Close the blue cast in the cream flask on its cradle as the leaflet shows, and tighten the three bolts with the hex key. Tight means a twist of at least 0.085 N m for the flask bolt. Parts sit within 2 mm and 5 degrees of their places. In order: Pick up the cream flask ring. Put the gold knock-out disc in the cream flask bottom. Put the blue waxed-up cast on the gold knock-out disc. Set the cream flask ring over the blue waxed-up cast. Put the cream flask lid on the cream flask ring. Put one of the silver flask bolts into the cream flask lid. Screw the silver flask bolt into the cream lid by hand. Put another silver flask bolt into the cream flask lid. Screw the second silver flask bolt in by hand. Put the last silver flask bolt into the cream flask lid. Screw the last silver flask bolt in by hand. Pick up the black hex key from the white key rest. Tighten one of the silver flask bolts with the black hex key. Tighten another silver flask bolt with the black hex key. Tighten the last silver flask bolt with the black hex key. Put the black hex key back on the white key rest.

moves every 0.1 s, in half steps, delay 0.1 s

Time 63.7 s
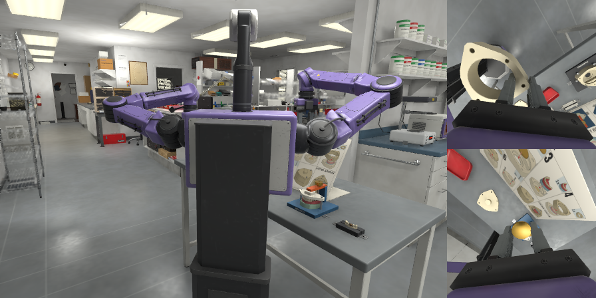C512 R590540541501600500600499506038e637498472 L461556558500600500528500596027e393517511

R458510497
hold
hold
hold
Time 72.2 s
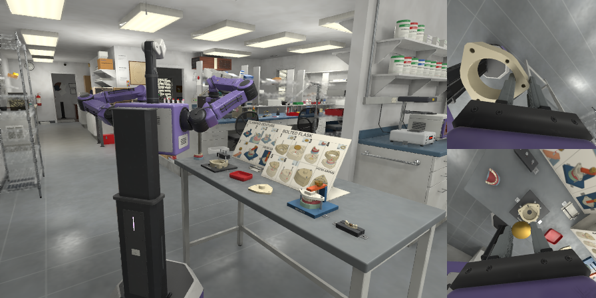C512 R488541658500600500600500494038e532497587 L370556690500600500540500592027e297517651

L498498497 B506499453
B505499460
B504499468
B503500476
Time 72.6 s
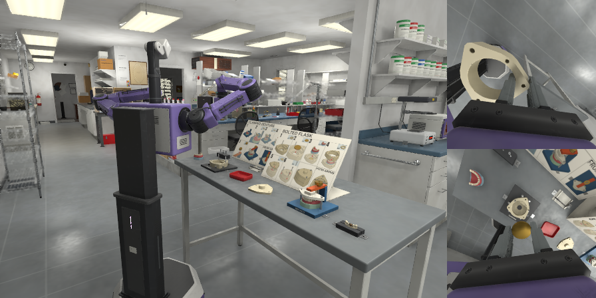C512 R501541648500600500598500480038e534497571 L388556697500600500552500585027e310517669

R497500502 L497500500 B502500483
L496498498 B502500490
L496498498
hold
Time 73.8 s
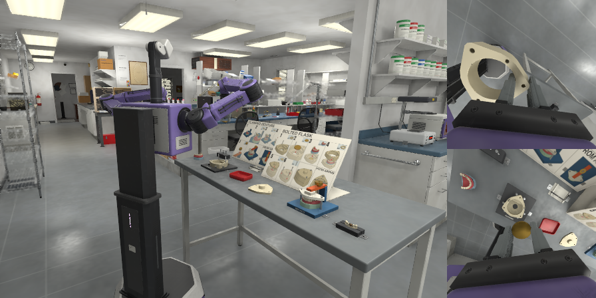C512 R504545644500600500595500469038e534498566 L394556698500600500557500582027e315517675

R476616501500552500500
R474626499500556500500
R472628499501558502500
R473630498503560500500
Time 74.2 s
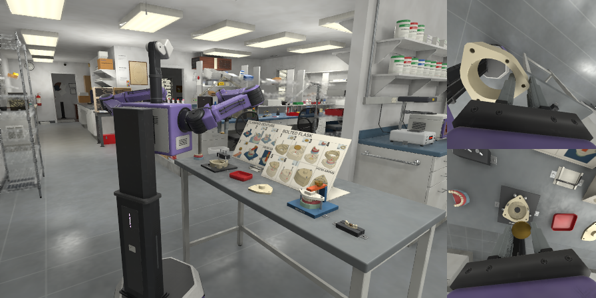C512 R500564644501600499582499443038e537504569 L395556699500600500557500582027e315517675

R473626498503558500500
R474620499503552500500
R482604499500538500500
R489582498
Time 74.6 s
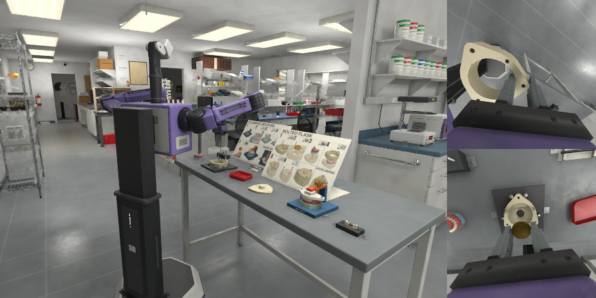C512 R496585644500600500560500420038e539511574 L395556698500600500557500582027e315517675

R497552500
hold
hold
hold
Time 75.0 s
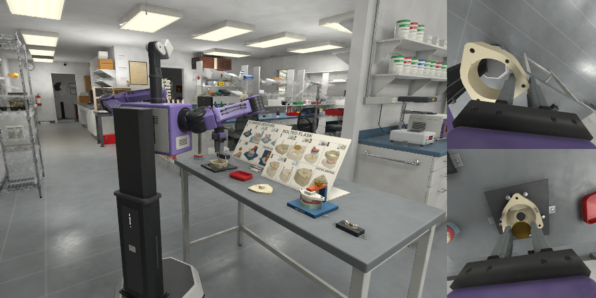C512 R495593644500600499555499417038e539515577 L395556699500600500557500582027e315517675

hold
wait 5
R500510500
R498520501501502502500
R498536501
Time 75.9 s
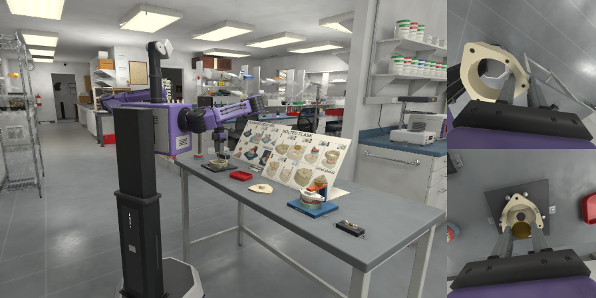C512 R495594644500600499555499417038e540515577 L395556698500600500557500582027e315517675

R500548500
R500558500
R499564498
R499558498
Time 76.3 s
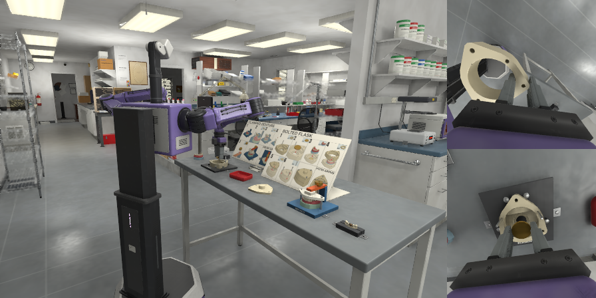C512 R495602644500600500554500416038e540518579 L395556698500600500557500582027e315517675

R502548499
R502536499
R500526500
R499516498
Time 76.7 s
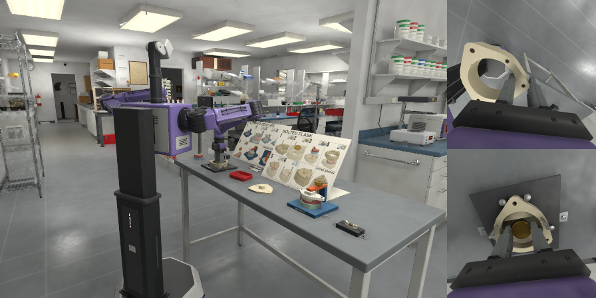C512 R495610644500600500554500416038e540522581 L395556699500600500557500582027e315517675

hold
hold
R500500500
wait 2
R500500500500498500510
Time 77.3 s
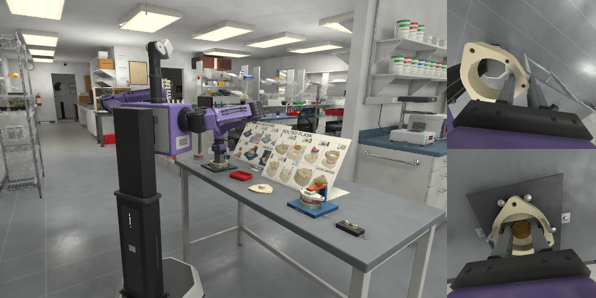C512 R495611644500600500554500416038e540523582 L395556698500600500557500582027e315517675

R500500500500498500506
hold
hold
R500488500
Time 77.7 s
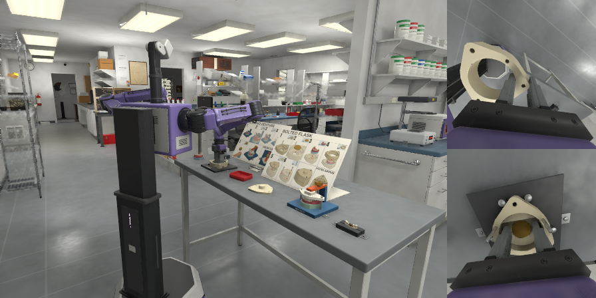C512 R495611644500600500555500417044e540523582 L395556698500600500557500582027e315517675

R500468500
R500438500
R500406500
R495394506500494500500
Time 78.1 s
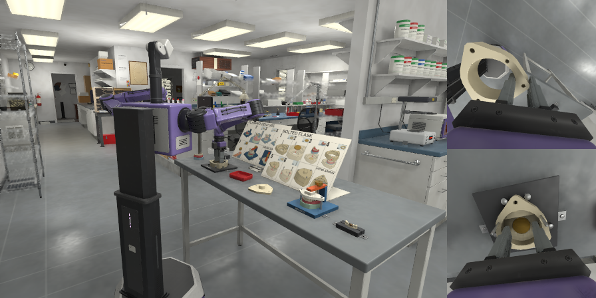C512 R495605645500600500555500417044e540521581 L395556699500600500557500582027e315517675

R484404519500480500500
R467430543500456500500
R449456569499430498500
R435476590499410498500
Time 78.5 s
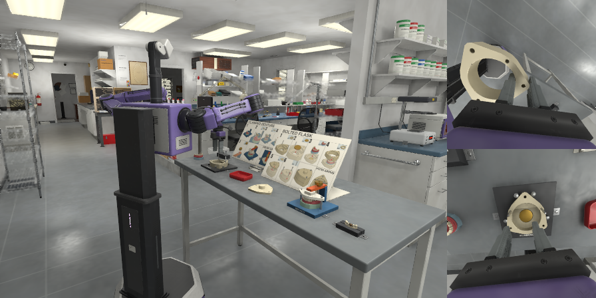C512 R492591648500600500567500425044e538514580 L395556698500600500557500582027e315517675

R427488603500398500500
R423496606500392500500
R421498608501390502500
R419500609501388502500
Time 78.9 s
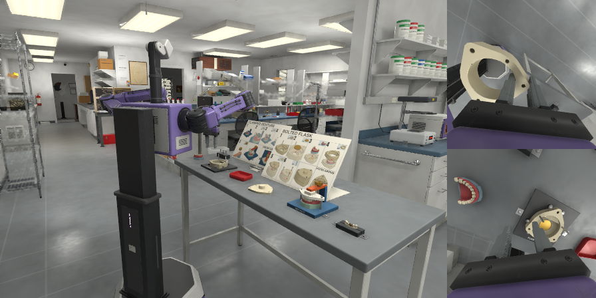C512 R481589665501600499596499473044e530510598 L395556699500600500557500582027e315517675

R419500609501388502500
R421502610501388502500
R421504610501388502500
R429516599501400502500
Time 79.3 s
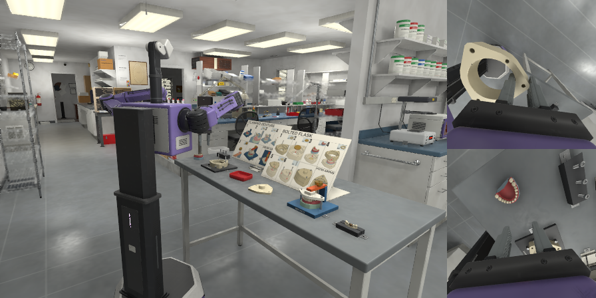C512 R468589683500600499594500535044e516511615 L395556699500600500557500582027e315517675

R442536579503418500500
R461554555503444500500
R480562530
R494552512
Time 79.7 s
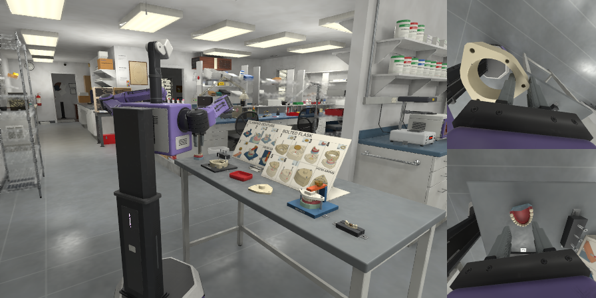C512 R458594695500600499569501572044e502517626 L394556699500600500557500582027e315517675

R500534503
hold
R502506499
hold
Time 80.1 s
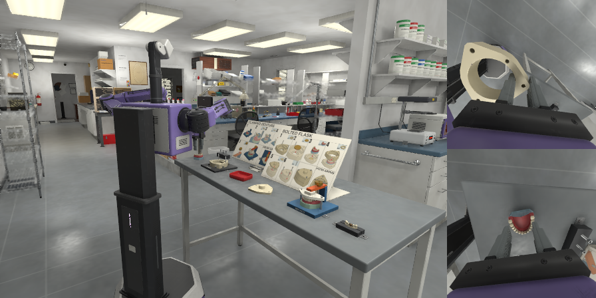C512 R458600696500600500567500574044e500521628 L395556698500600500557500582027e315517675

hold
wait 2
R500514500500500500540
R503528500
R503540500
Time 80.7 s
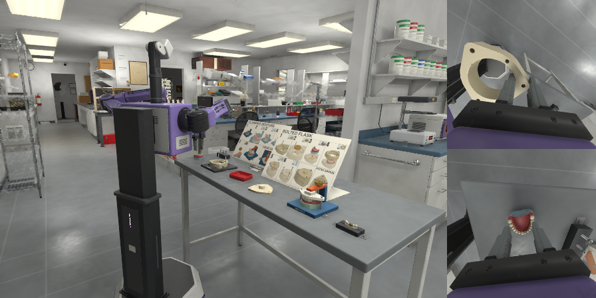C512 R458600696500600500567500574046e500522628 L395556698500600500557500582027e315517675

R503546500
R500548500
R500544500
R499530498
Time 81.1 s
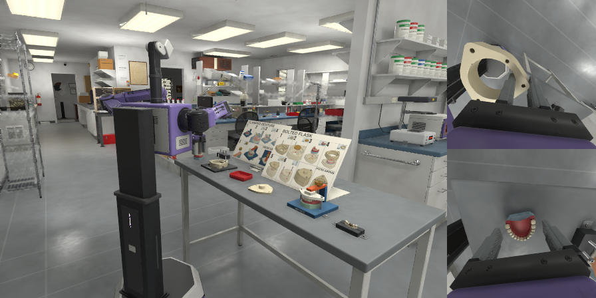C512 R459607696500600500567500574084e500526628 L395556699500600500557500582027e315517675

hold
hold
R502502499
hold
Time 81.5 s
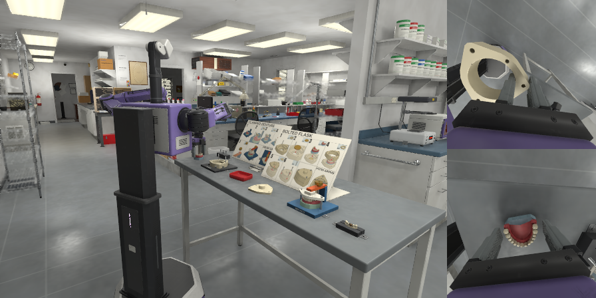C512 R458611696500600500567500574084e499528629 L395556699500600500557500582027e315517675

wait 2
R500500500500500500460
R500500500500500500460
R500500500500500500460
R500500500500500500490
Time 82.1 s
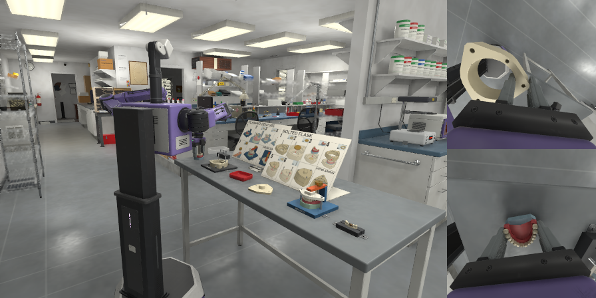C512 R459611696500600500567500574061e499528629 L395556698500600500557500582027e315517675

R500496500501500502490
R500478500501500502490
R500458497
R506438491500506500500
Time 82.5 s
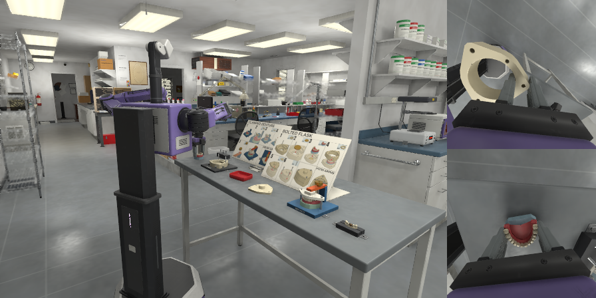C512 R459610697500600500567500574061e500528629 L395556699500600500557500582027e315517675

R513428480500518500500
R529428458499542498500
R547434437500566500500
R564444412498588501500
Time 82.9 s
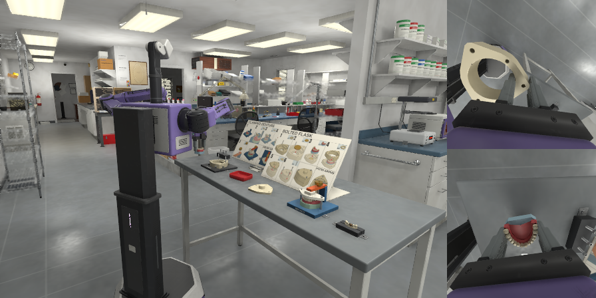C512 R461599693500600501577500564061e504521626 L394556699500600500557500582027e315517675

R576450398498602501500
R579452390497610500500
R581452386497614500500
R580454384497614500500
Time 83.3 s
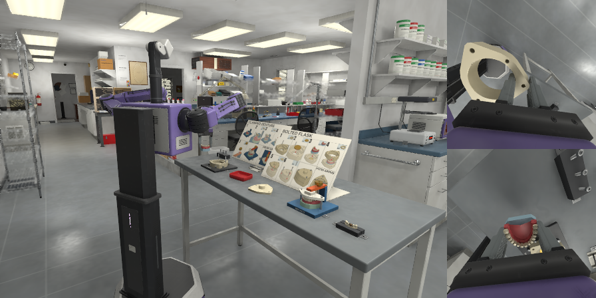C512 R473591677500600501599500513061e519513613 L395556699500600500557500582027e315517675

R580454384497614500500
R581456386497614500500
R578460388497614500500
R571482398498602501500
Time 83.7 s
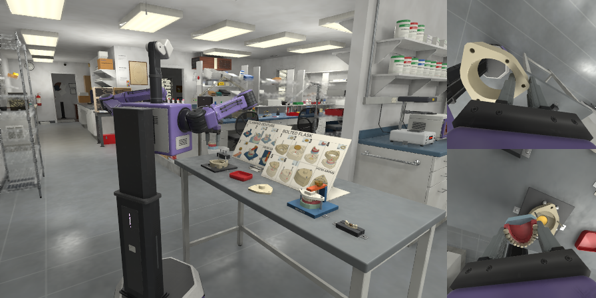C512 R486583658500600501587500451061e532509593 L395556699500600500557500582027e315517675

R559510415498586501500
R538538444497556500500
R521550471497530500500
R507542490
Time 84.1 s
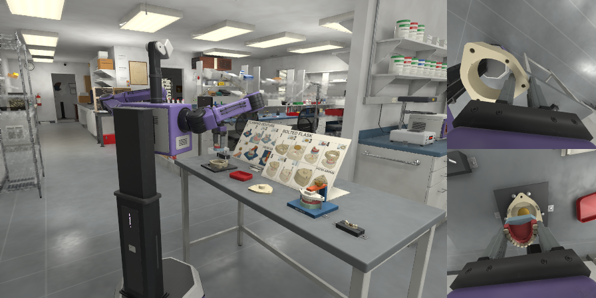C512 R495585645499600500557501418061e539511576 L395556698500600500557500582027e315517675

hold
R499510498
hold
hold
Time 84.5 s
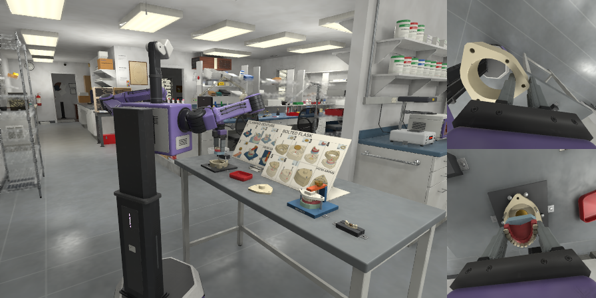C512 R495589645500600500555500416061e539513576 L395556699500600500557500582027e315517675

hold
hold
hold
hold
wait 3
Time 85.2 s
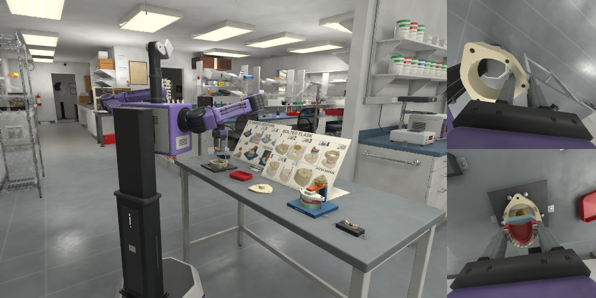C512 R495589645500600500555500416061e539514576 L395556698500600500557500582027e315517675

R499506498
R496514495
R496530495500498500500
R498542497
R499554498
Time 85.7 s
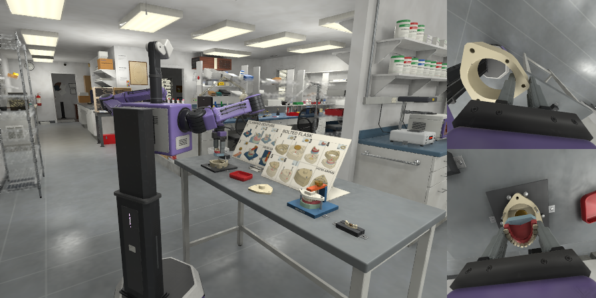C512 R495592644500600500555500417061e539514576 L395556698500600500557500582027e315517675

R500558500
R499558498
R500550500
R501536502
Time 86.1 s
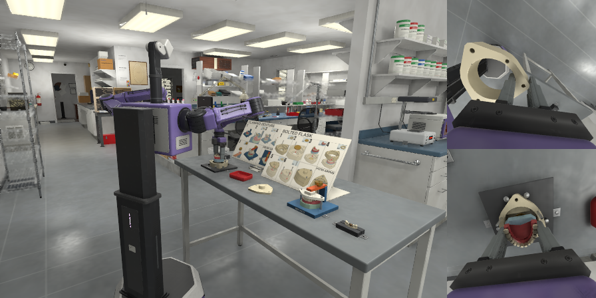C512 R495602644500600499556500417061e540518579 L395556699500600500557500582027e315517675

R503524500
R504514502
R503508500
hold
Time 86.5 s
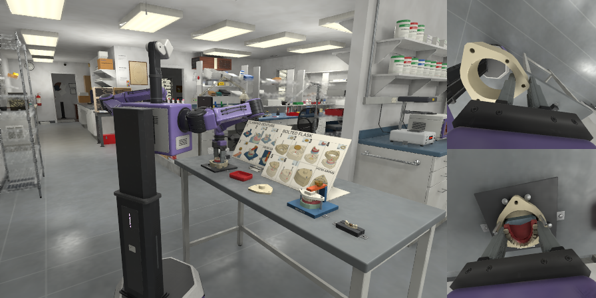C512 R495606645500600500556500417061e540520580 L395556699500600500557500582027e315517675

R500502500
hold
hold
hold
R500500500500500500510
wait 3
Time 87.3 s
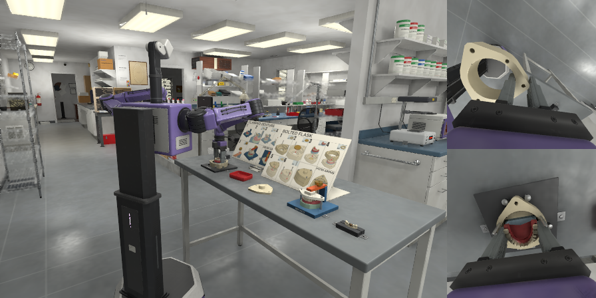C512 R495606645499600500556500417061e540520581 L395556698500600500557500582027e315517675

hold
hold
R500490497
R500470497
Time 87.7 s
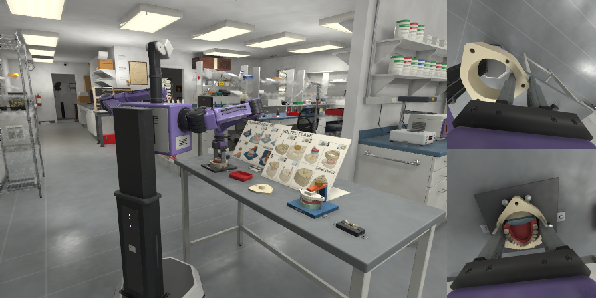C512 R495606645500600500556500417071e540520581 L395556698500600500557500582027e315517675

R500440500
R500410500
R500400500
R500410500
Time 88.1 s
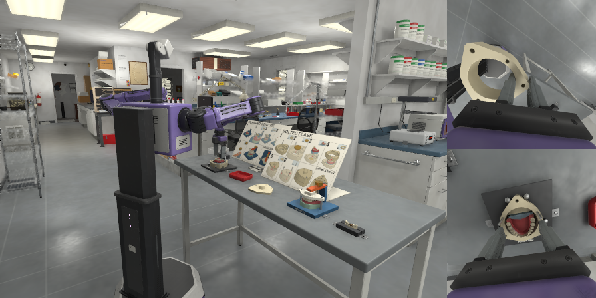C512 R496596645500600500555500417071e540517578 L395556699500600500557500582027e315517675

R499432498
R499456498
R500474500
hold
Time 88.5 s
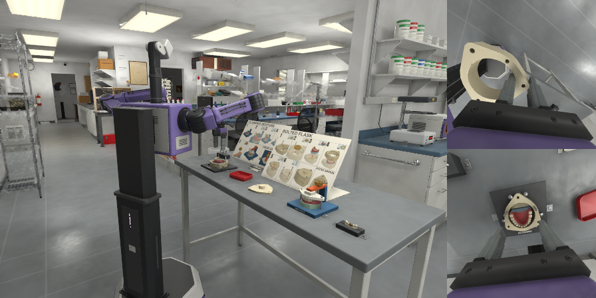C512 R495585645500600500556500417071e539512575 L395556698500600500557500582027e315517675

hold
hold
hold
B500500496
B500500486
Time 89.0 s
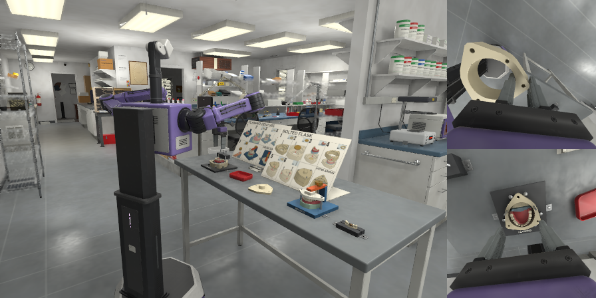C512 R495584645500600500556500417071e539512575 L395556698500600500557500582027e315517675

B500500471
R503500498 L504498499 B500500455
R505500496 B500500443
B500500434
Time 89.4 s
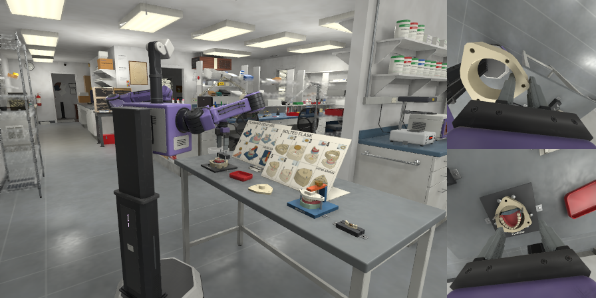C512 R502584636500600500547500412071e538512565 L406556699500600500565500576027e323517682

R502500496 L503498498 B500500429
B500500427
B500500429
B500500435
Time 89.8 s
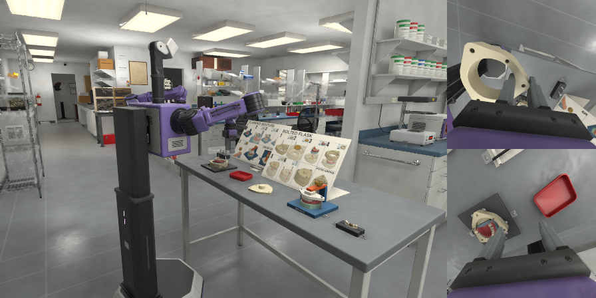C512 R512584615499600500527500404071e533512538 L433556697500600500579500561027e347517697

B500500444
B500500455
B500500469
L496498501 B500500485
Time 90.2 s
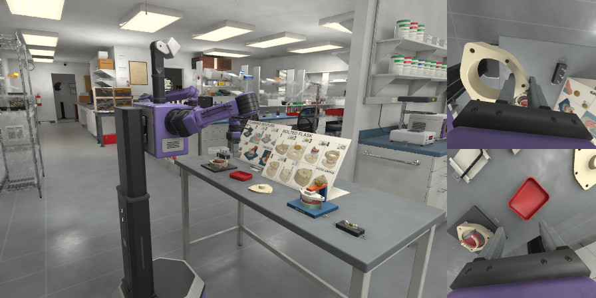C512 R517585598499600500512500401071e524512517 L451556691500600500588500548027e368517706

R498500504 L494498502
hold
hold
hold
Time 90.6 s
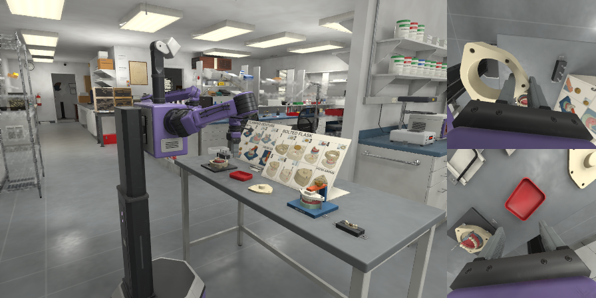C512 R517585597499600500511500401071e523512515 L452556691500600500589500546027e371517707

hold
R510502483500506500500 L518506487
R523504465500514500500 L537516472500498500500
R541506439500524500500 L565528453500496500500
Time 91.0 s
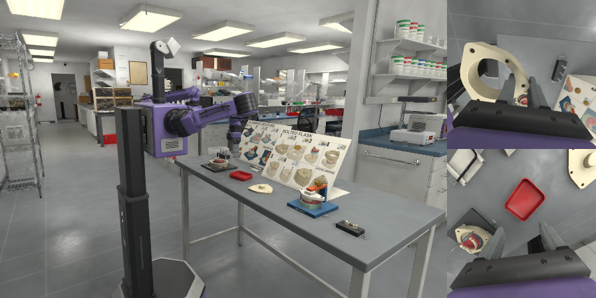C512 R517585596500600500509500400071e523512514 L453557690500600500589500546027e372517707

R556508415500532500500 L589538435500496500500
R567510399500538500500 L605544423500496500500
R571512391500540500500 L610548417500496500500e630464492
R572512390500542500500 L611548418499494498500e634474484
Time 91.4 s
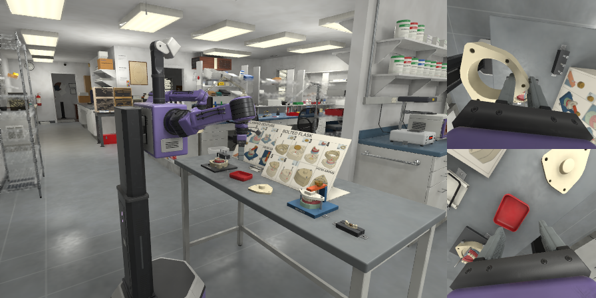C512 R526586582499600500491500400071e519516502 L467563680499600500587500549027e385510708

R572512390499542498500 L610548419499494498500e636486477
R569510392497540500500 L611548418499494498500e634492469
R567510396497538500500 L610550417499494498500e633500460
R556510412497532500500 L612550415e631508451
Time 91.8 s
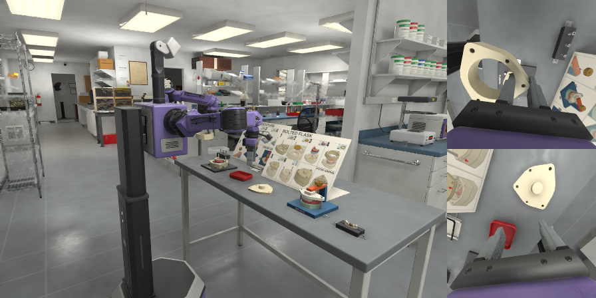C512 R538588565499600501469501405071e510524487 L485571668499600500585501552027e408506704

R544508432497526500500 L608552418499496498500e623514444
R526504458 L594562432499496498500e607526449
R513500480499508498500 L571574448e584536459
L543578467e555540476
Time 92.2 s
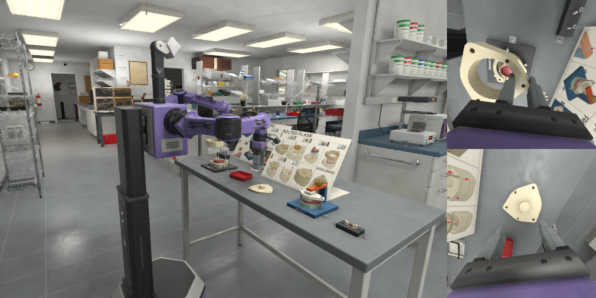C512 R545589554499600500456500410071e505530481 L502580655499600500584501554027e428508696

L521572484e533540490
L506550495e514528499
Le506514501
hold
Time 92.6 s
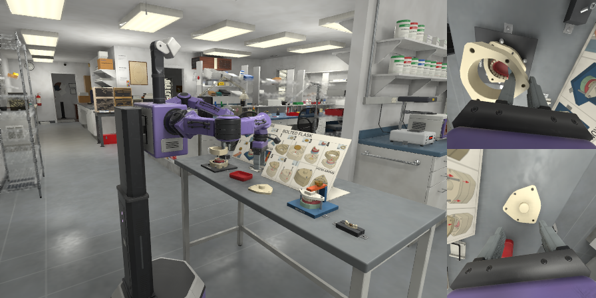C512 R545589554500600500455500411071e504531480 L506591652500600500584500554027e436514693

hold
hold
R500500500
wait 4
L500504497
L501510494501504502500
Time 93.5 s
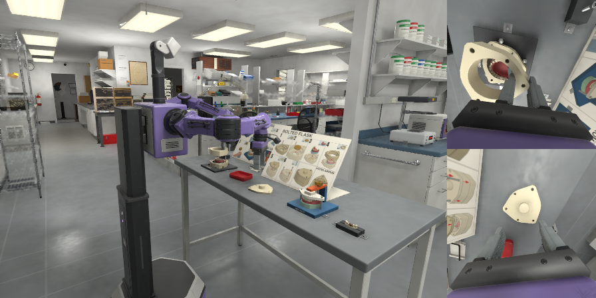C512 R545589554500600500455500411071e504531480 L506592652500600500584500554027e436515693

L501514494
L499516496
L499516498
L500516500
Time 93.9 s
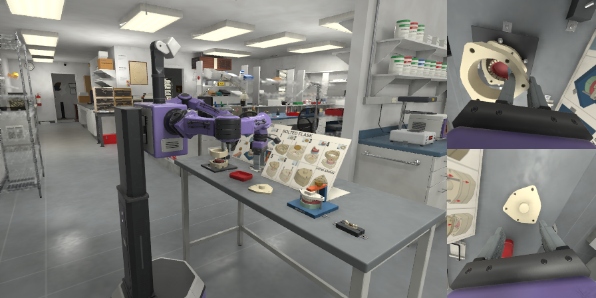C512 R545589554500600500455500411071e504531480 L506594651499600500585500553027e437515692

L500522500
L500530500
L500536500
L500538500
